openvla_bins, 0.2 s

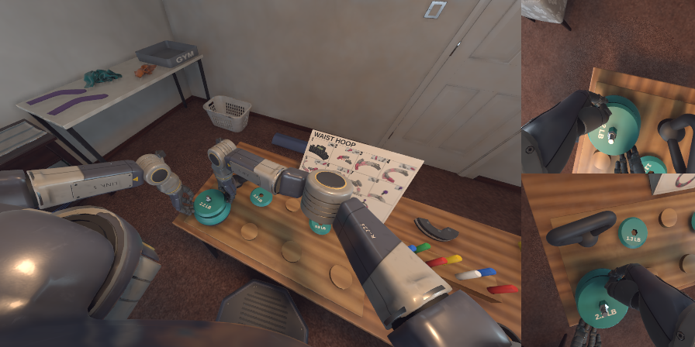R -181 74 691, -70 53 47, 68 30 67, 14, tips 23 78 101, 22 106 124, 6 106 125, -13 105 122, -28 104 102. L -240 89 679, 63 18 75, 66 -64 -39, 13, tips 23 -77 101, 22 -105 124, 4 -106 125, -14 -105 122, -28 -104 102. Base. Camera 736, 0 -62 -78

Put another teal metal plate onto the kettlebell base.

133 127 130 128 128 128 37 128 128 128 128 129 128 128 129 128 129 128 128 128 128 128 123 130 128 128 128 128 38 128 128 128 128 128 128 128 127 128 128 127 128 128 128 128 128 128 128
